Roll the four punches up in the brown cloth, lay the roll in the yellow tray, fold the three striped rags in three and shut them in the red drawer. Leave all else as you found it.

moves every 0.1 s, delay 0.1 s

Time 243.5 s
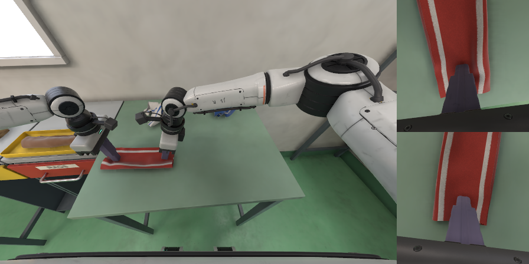C548 R466611316471596499495500600000e555527301 L419612314500600500505500400000e371530255 E500548

R473501486500497500500 L473501482
R474501487 L475501483500498501500
R477501488500498500500 L477501485500498501500
R480501489 L480501487499498500500
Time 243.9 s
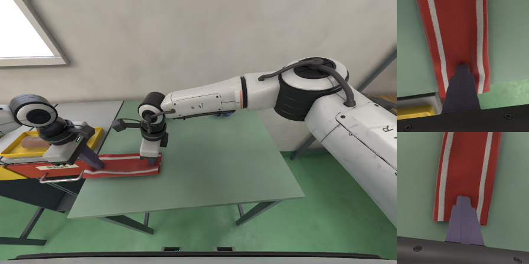C548 R454611310471596498492500600000e544528300 L408612306500600501508501400000e367532242 E500548

R488501494500499501500 L488501492499499500500
hold
L499501500
hold
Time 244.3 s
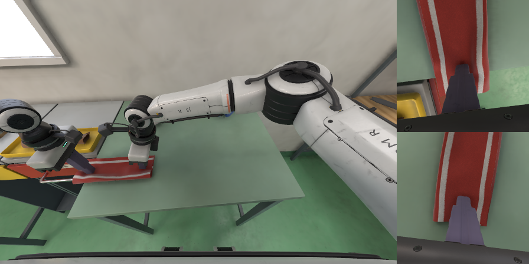C548 R450611308471596497490500600000e542528299 L404612303500600500509500400000e366532239 E500548

R500498501500501500510 L499499500500500500510
R503484502498504502507 L499491500501500500506
R506469504497508505508 L499482500503500500508
R510469506497511506500 L499479499503501501500
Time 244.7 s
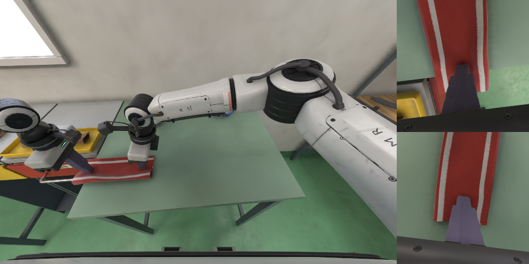C548 R451607308469595497495501600008e547525300 L404610303500600501509501400009e366532237 E500548

R513477507497512505500 L497483498503501501500
R517483510496512505505 L494492498504500500504
R520485513496513505507 L492498497504500500507
R524486515496514505500 L488500495504500500500
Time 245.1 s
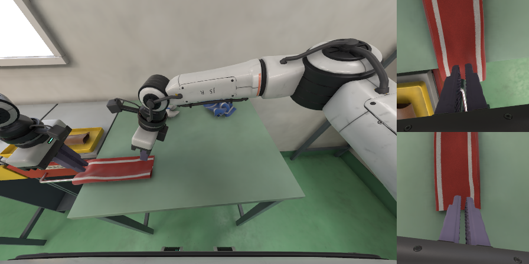C548 R458597312460592499513507599012e559521301 L402604302500600507509507401013e365533231 E500548

R528487518496515504500e534490498 L483500494505500501504
R531488520497516504500 L478500493505500501500
R534489521496516504504 L475501493505500500504e502509468
R536491523496517505500 L473502493505500500500e503512470
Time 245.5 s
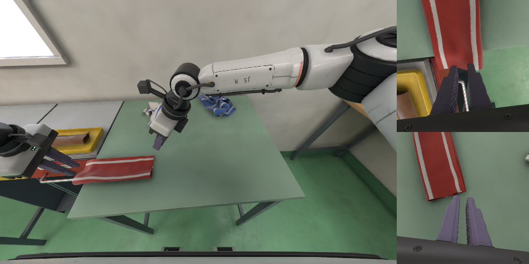C548 R470591320454589505535513593016e575517300 L393604299499599514508514401021e365536219 E500548

R537492525496517505500 L472501494505500501503e503509470
R538493525496517504500 L472501494505500501500
R538494525496517505504 L473502495505500501500
R537495524496517505500 L475503497505500501500
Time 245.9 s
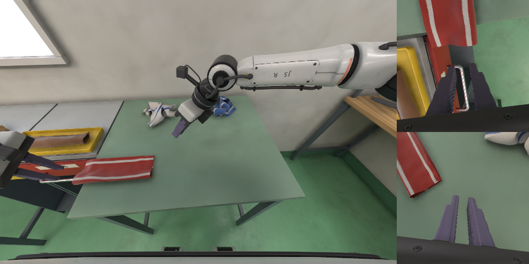C548 R487587331450586512557522579020e592517295 L381604297498597522508522403024e367539207 E500548

R537496524496516505500 L476503498504500501504
R534497522496516506500 L475506498504499500500
R532499521495516507500 L474508499505500500500e505507486
R531499519495516507500 L474510499505500501500
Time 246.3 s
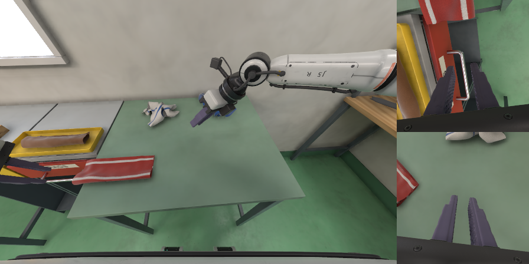C548 R503585341446582520572533561020e605520289 L370606296498596529508529405028e369540200 E500548

R531499518496516507503 L474512500504500501503
R532499517496515508500 L476514499503500501500
R532499517495515509504 L479514500503500501500
R532499516495515509500e519506484 L484515501503500500500
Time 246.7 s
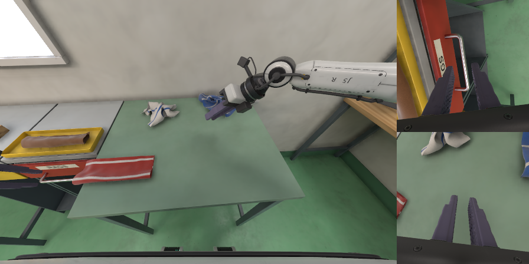C548 R517585349442576528579546539024e615524282 L359612296497594534508534406031e370541198 E500548

R531499516495515509500e516504485 L487515502e500503501
R530499516495515509500 L492515503501499501500
R529500516495515509500 L496515504501499501500
R528500516495514510500 L498515505
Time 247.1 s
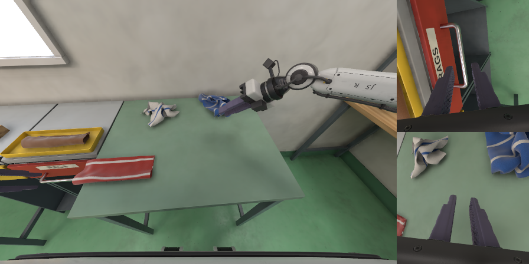C548 R531584356439570536578560517024e622527275 L354619297497593537508537407031e370542199 E500548

R526500516495514510500 L499517506
R524500517495514509500 L500518507
R522499518495513509503 L499517507
R520500518496513510500 L499510505
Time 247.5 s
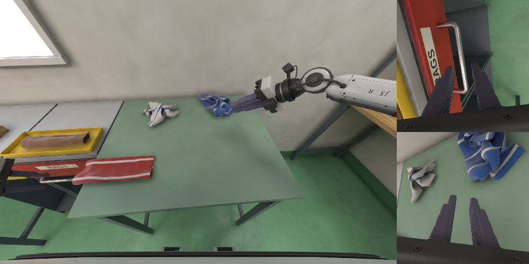C548 R542584364437564544570571495024e625530272 L354626299497593537508537408031e368540205 E500548

R518500519496513510500
R516500520496512509500
R513500521497512509500
R510503524497511509500 L500500500
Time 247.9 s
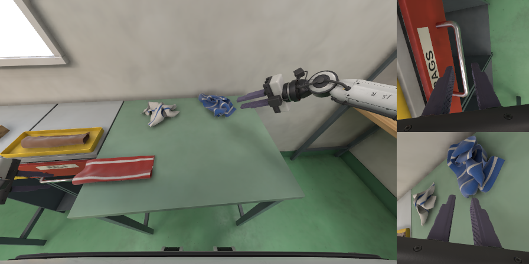C548 R549584372437558552556580478027e625533271 L354628300497593537508537408031e368540205 E500548

R509505527497511509500
R507507529497511509500
R505507528498510509500
R503505517499506505500
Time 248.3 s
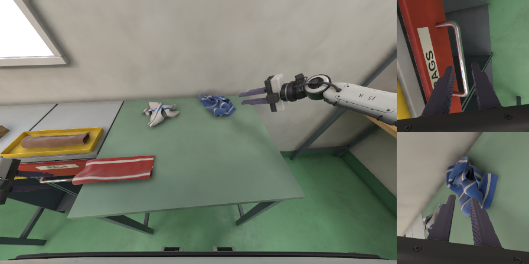C548 R553587384438552559539586466027e621539276 L354628300497593537508537408031e368540205 E500548

hold
hold
hold
L500510504
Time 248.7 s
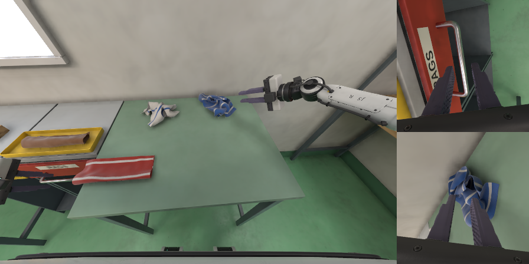C548 R553587387439550561536586465027e620539277 L354628300497593537508537408031e368540205 E500548

L499520508
L499524509
L499523509500500500495e495492525
L500519508e497492522
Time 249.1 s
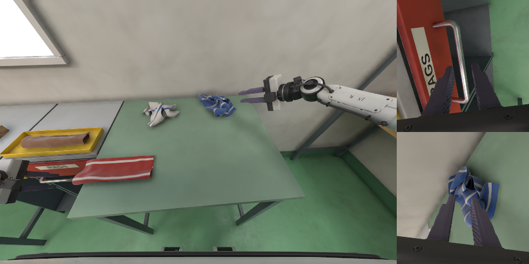C548 R554587387439550561536586465027e620539277 L353636304497593537508537408031e366538214 E500548

L500515506500500500489e497494518
L499510504
L500507503
L500503502
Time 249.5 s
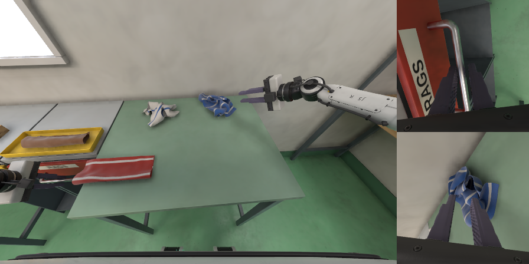C548 R554587387439550561536586465027e620539277 L353642306497593537508537408020e365536221 E500548

hold
hold
L500500500500500500480
hold
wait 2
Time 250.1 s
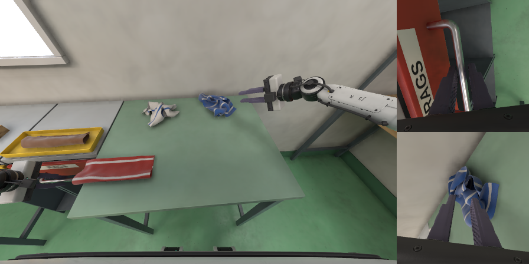C548 R554587387439550561536586465027e620539277 L353643306497593537508537408020e365536221 E500548

hold
hold
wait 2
L501501496
L501501492
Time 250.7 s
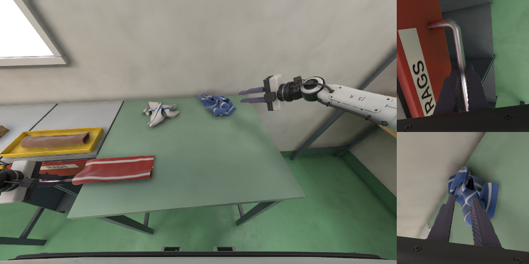C548 R554587387439550561536586465027e620539277 L353643307497593537509538408012e365536221 E500548

L501501486e499497489
L502501482e500496488
L502501478
L502501477
